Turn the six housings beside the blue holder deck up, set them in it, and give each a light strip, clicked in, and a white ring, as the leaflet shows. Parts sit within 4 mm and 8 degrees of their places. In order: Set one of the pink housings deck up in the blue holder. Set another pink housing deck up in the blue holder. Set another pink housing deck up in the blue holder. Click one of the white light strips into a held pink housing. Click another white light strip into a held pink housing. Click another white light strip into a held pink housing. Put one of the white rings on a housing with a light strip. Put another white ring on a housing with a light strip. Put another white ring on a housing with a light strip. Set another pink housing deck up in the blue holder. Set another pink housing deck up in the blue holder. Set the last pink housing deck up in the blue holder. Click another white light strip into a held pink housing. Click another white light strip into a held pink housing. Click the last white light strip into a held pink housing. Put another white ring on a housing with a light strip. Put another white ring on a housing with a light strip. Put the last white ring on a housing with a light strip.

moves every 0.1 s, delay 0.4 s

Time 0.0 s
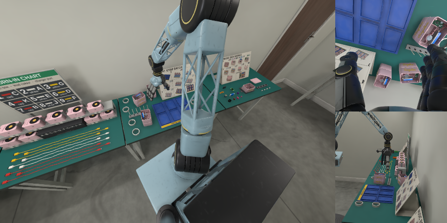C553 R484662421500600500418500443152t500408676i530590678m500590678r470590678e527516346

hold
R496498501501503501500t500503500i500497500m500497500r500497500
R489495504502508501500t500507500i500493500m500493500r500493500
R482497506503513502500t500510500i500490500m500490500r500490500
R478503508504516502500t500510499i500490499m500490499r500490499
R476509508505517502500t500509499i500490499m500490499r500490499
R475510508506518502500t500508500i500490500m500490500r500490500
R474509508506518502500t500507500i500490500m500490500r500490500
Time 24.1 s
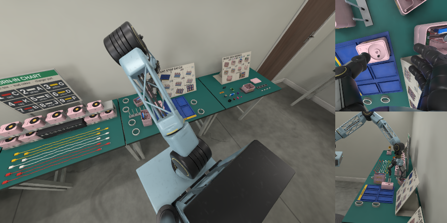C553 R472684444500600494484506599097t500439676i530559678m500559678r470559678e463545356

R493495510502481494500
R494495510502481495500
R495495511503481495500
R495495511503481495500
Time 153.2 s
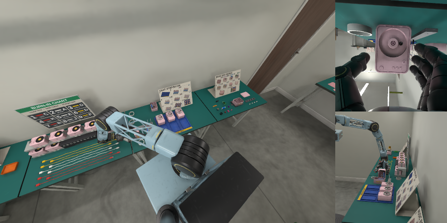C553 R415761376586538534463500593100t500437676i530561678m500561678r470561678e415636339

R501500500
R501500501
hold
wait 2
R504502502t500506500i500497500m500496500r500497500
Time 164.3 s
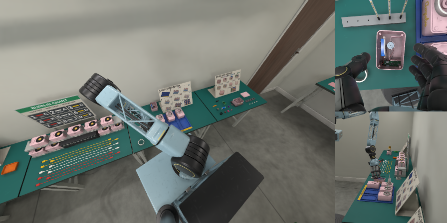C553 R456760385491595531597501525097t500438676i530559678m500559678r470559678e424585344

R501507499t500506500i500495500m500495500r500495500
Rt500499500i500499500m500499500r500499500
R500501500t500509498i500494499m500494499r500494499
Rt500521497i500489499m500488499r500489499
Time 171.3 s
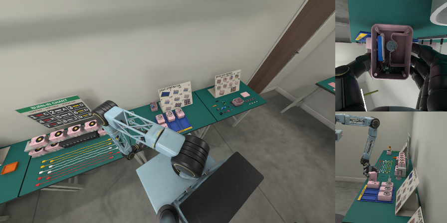C553 R459763370558534574421500562076t500449676i530548678m500548678r470548678e416626342

hold
Rt500517498i500490499m500490499r500490499
Rt500506500i500496500m500496500r500496500
R500499500t500499500i500501500m500501500r500501500
hold
Ri500501500m500501500r500501500
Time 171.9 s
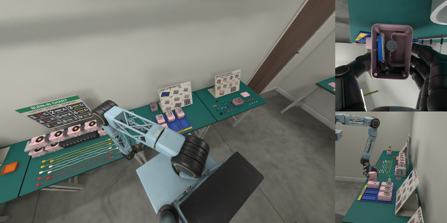C553 R459763370558534574421500562077t500448676i530549678m500548678r470548678e416625342

Rt500499500i500501500m500501500r500501500
Rt500498500i500503500m500503500r500503500
R501499501498500501500t500494500i500507500m500507500r500507500
R501499501495500504500t500491500i500509500m500509500r500509500
R501498502491500507500i500508500m500509500r500509500
R502497502487500510500m500505500
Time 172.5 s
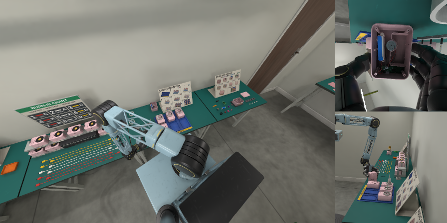C553 R459762370558534574421500562081t500446676i530550678m500550678r470550678e416625342

R502497503485500512500
R503497504484500513500r500501500
R503497504484500513500
R503497504484500513500
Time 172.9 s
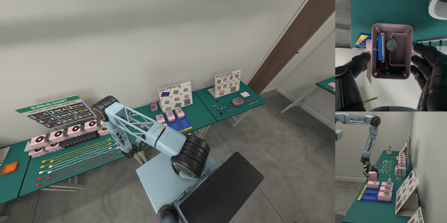C553 R460762370555545571421500561098t500438676i530559678m500560678r470559678e418620345

R502497504484501513500
R502497504483501513500
R503498505483500513500
R504498505484500513500
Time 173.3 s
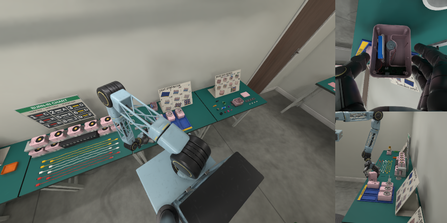C553 R461762371543571556421500561100t500437676i530560678m500560678r470561678e431600360

R504498504484500513500
R503498504484500513500e555480534
R503498505483500513500e559483533
R503499506483501513500
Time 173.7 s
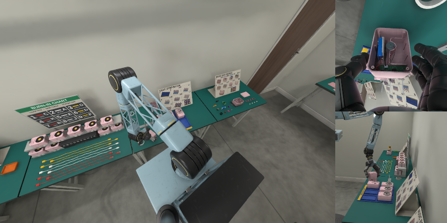C553 R461761372531586540421500561100t500437676i530560678m500560678r470561678e443591370

R503499506484501513500
R503500505484500513500
R503500506484500514500
R503500506483500514500
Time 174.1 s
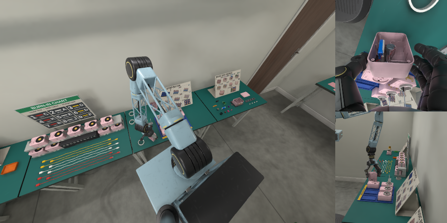C553 R462761373513598516421500562100t500437676i530560678m500560678r470561678e469581385

R503500506483501513500
R503500505484501513500
R502501505484500513500
R504501506484500513500
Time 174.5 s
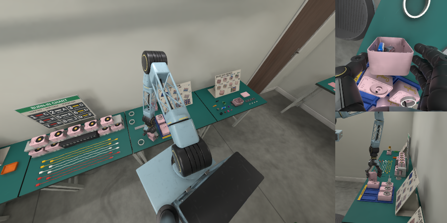C553 R463761374497600497421500562100t500437676i530560678m500560678r470561678e484579391

R503501506484500513500e516518511
R503502505484501513500e519524513
R503502504483500513500e519526513
R504502505484500513500e523532514
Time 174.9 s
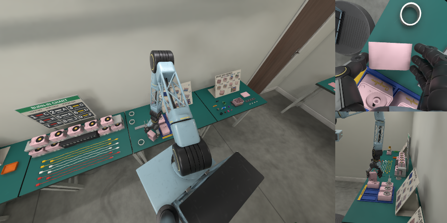C553 R463761375479594474421500562100t500437676i530560678m500560678r470561678e493580395

R503502504484500513500e522533513
R503503504484501513500
R503503504484501513500
R502503504484500513500
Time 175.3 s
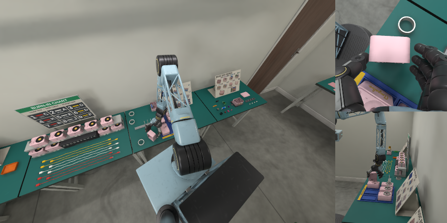C553 R464760376462579452421500562100t500437676i530560678m500560678r470561678e502591401

R502503504484500513500
R502503503485501512500
R502503502488501509500
R501503501492500506500
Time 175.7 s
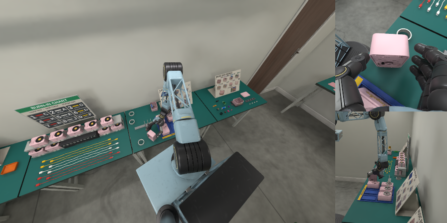C553 R465760377449558436422500562100t500437676i530560678m500560678r470561678e511606406

R499502501
hold
hold
hold
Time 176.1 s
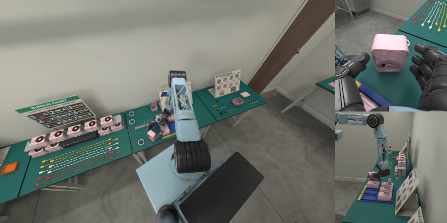C553 R466761378443539428422500562100t500437676i530560678m500560678r470561678e518620407

hold
hold
hold
R499500499
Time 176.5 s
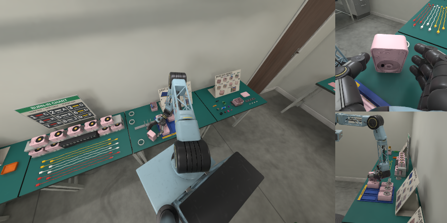C553 R466761378443538428422500562100t500437676i530560678m500560678r470561678e518621407

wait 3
R499502497t500504500i500497500m500497500r500497500
R497503493499500501500t500507500i500494500m500494500r500494500
R496503491t500510500i500491500m500491500r500491500
R497503493t500510500i500489500m500489500r500489500e497504500
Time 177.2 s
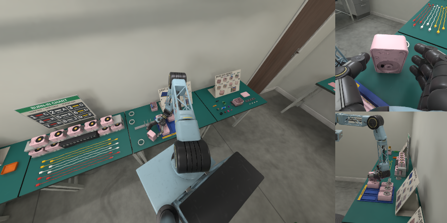C553 R465761378443538428422500562100t500437676i530560678m500560678r470561678e518621407

R498502496i500495500m500495500r500490500e495502500
Rt500499500i500495500m500495500r500495500
Rt500499500i500499500m500499500r500501500
Rt500511499i500494499m500494499r500496499
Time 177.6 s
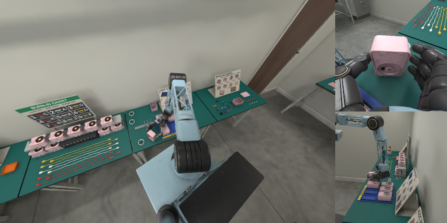C553 R464762375442537427422500562083t500445676i530552678m500552678r470553678e517623407

Rt500523497i500490499m500489499r500490499
Rt500531494i500485498m500485498r500485498
Rt500528495
Rt500528495i500484498m500484498r500484498
R500497500t500525496i500485498m500485498r500485498
R501484500t500523497i500486499m500486499r500486499
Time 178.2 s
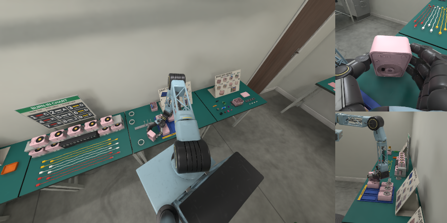C553 R464763375442537427422500562077t500448676i530548678m500548678r470548678e517624407

R502470501501499499500i500487499m500487499r500487499
R506465503504497497500t500522497
R510468505507494495500t500522497i500488499r500488499
R515476508510491493500m500488499
R519483509512489491500t500521497e476456489
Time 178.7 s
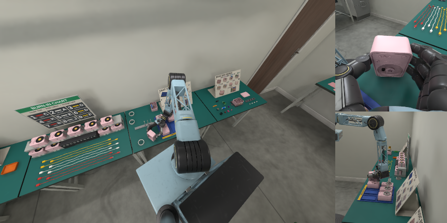C553 R464761375442537427422500562076t500449676i530548678m500548678r470548678e517621407

R521488509514488491500e473458487
R520489509515488492500e474459485
R521490509515488492500
R521491509515488492500
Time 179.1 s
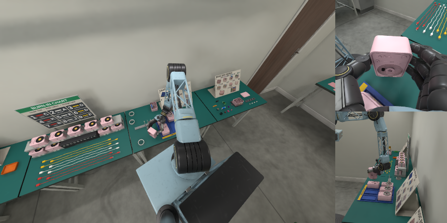C553 R469747377452550428416500555076t500449676i530548678m500548678r470548678e511597404

R521493509515488493500
R521494508516488494500
R521496508516489495500
R522497509517489495500
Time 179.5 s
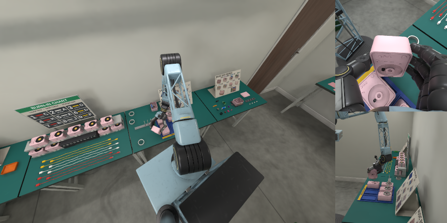C553 R477743381468567433409500542076t500449676i530548678m500548678r470548678e504585400

R522498508517488495500
R521499508517488496500
R521501508517489497500
R523502508517489498500
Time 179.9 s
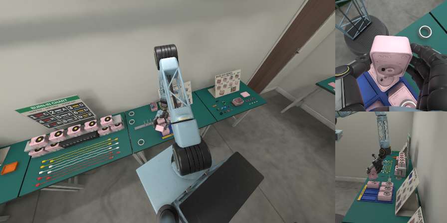C553 R488741385486584448403499526076t500449676i530548678m500548678r470548678e498569392

R523504507517489498500
R522505507517489499500
R522507507517489500500
R524508508517489500500
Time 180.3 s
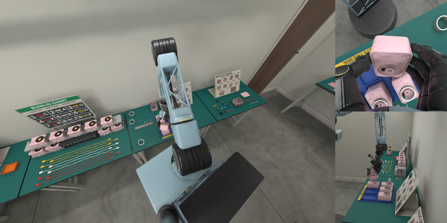C553 R496741389495594466401499511076t500449676i530548678m500548678r470548678e498563388

R524509508517489501500
R523510507517489502500
R523512507517489503500e560518514
R524514507517489504500e565524514
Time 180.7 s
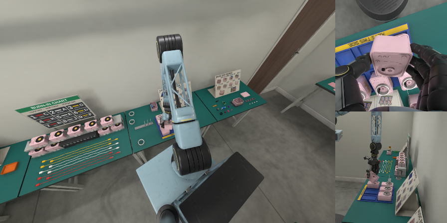C553 R506744393500600492400500493076t500449676i530548678m500548678r470548678e508560389

R523516508516489505500e566530512
R521518507515490505500e563534509
R517523505512492504500e552539509
R511527503509495504500
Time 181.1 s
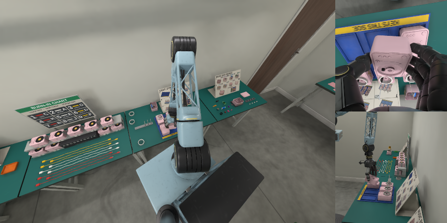C553 R516749397497599515403500477076t500449676i530548678m500548678r470548678e530567394

R505528502505497503500
R502525500
R501515499
hold
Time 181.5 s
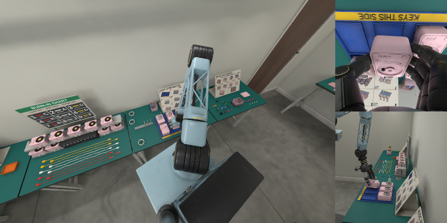C553 R523755399489594531406500465076t500449676i530548678m500548678r470548678e547577397

hold
hold
R500501500
R500502499
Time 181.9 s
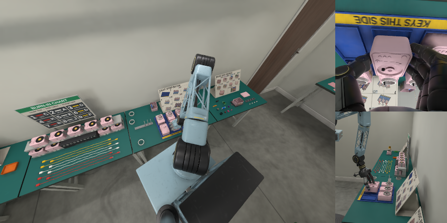C553 R524765400486593535407500463076t500449676i530548678m500548678r470548678e553589400

R500504498
R500505498
R500505498501499499500
R501505499
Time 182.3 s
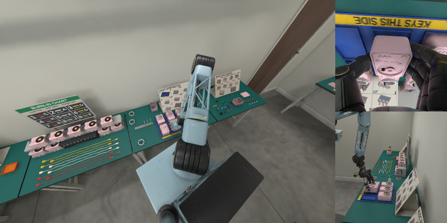C553 R524766400486593535407500463076t500449676i530548678m500548678r470548678e553590400

R500505499
R500506500
R500506500e504506501
R500506500
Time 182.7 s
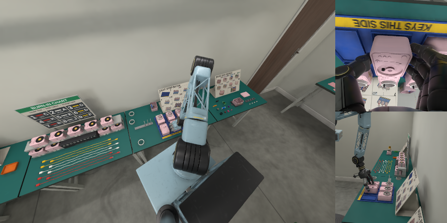C553 R524768399486593535408501462076t500449676i530548678m500548678r470548678e552592401

R500499500
R500499500
hold
hold
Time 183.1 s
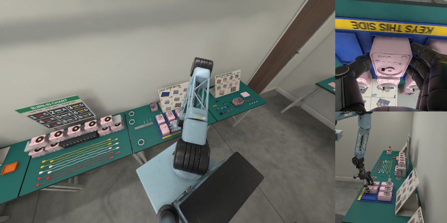C553 R524770399486593535408500462076t500449676i530548678m500548678r470548678e553595401

hold
hold
R500499500t500518498i500490499m500490499r500490499
Rt500507500i500496500m500496500r500496500
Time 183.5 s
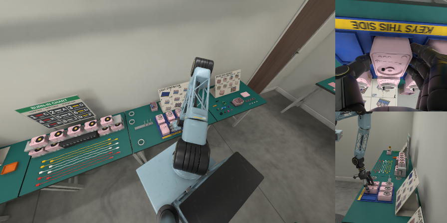C553 R524769399486593535408500462076t500449676i530548678m500548678r470548678e553594401

Rt500499500i500501500m500501500r500501500
hold
Ri500501500m500501500r500501500
Rt500499500i500501500m500501500r500501500
Rt500498500i500502500m500502500r500502500
R500497500t500496500i500504500m500504500r500504500
R500486500
R499473501t500498500r500503500
R496461504t500500499
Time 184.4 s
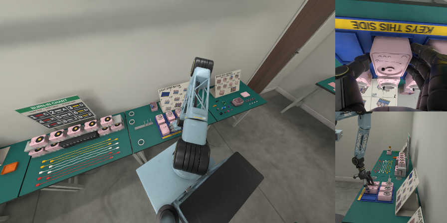C553 R524769399486593535408501462081t500446676i530550678m500550678r470550678e553594401

R491456508499501500500t500499500i500502500m500502500r500502500
R484458517499501499500t500496500i500505500m500506500r500505500e478451484
R477464525499502499500i500505500m500505500r500505500
R470472532500502498500
